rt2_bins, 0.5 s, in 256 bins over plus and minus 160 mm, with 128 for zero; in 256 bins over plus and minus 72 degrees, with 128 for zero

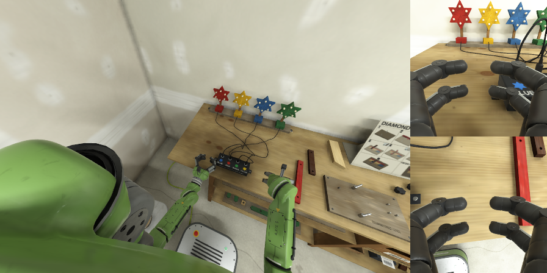R 491 -213 111, 59 -19 -78, -6 -98 19, 26, tips 18 -21 131, 18 21 131, -18 21 131, -18 -21 131. L 499 173 72, 100 -2 3, -2 -100 0, 26, tips 19 21 131, 18 -21 131, -18 -21 131, -18 21 131. Base. Camera 101 29 804, 58 24 -78, 38 -92 0

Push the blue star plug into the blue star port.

0 128 128 128 128 128 128 203 128 128 128 128 128 128 128 128 128 128 128 128 127 151 128 128 128 138 202 128 128 128 128 128 128 128 128 128 128 128 128 128 128 128
